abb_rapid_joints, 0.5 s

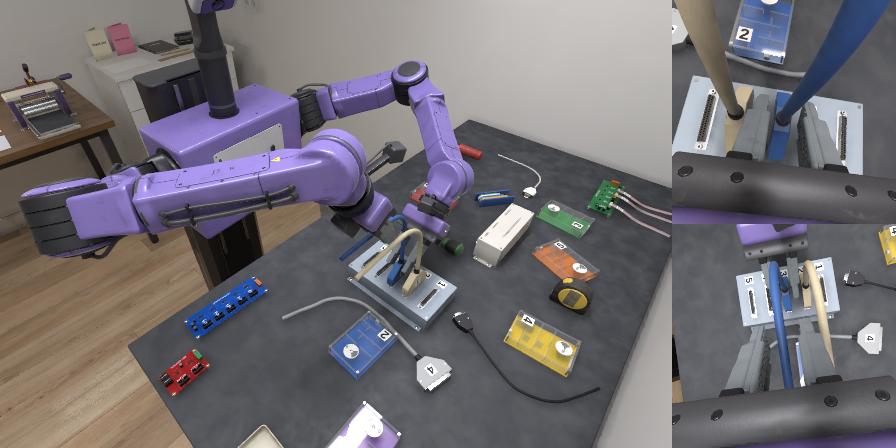R joints 126 35 74 87 114 84 -63, 519 -41 255, 3 53 -85, 100 -6 0, 30. L joints 113 41 60 95 134 58 -84, 525 54 89, -5 -71 -71, -100 7 0, 30. Torso joints 620. Base. Camera 768 -433 681, -49 56 -67, 76 65 -1
T_ROB_R: MoveAbsJ [126.2,34.6,73.6,87.3,113.9,84.4,-63.1], vmax, fine, tool0;
T_ROB_R: g_MoveTo 30.2;
T_ROB_L: MoveAbsJ [113.5,41.3,59.8,94.9,134.2,58.1,-83.8], vmax, fine, tool0;
T_ROB_L: g_MoveTo 29.8;
Set_torso [619.5];
Set_base [0.0,0.0,0.0];

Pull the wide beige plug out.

T_ROB_R: MoveAbsJ [127.3,35.0,73.8,86.2,113.9,86.7,-64.5], vmax, fine, tool0;
T_ROB_L: MoveAbsJ [115.1,43.0,59.8,94.7,133.7,61.1,-84.9], vmax, fine, tool0;
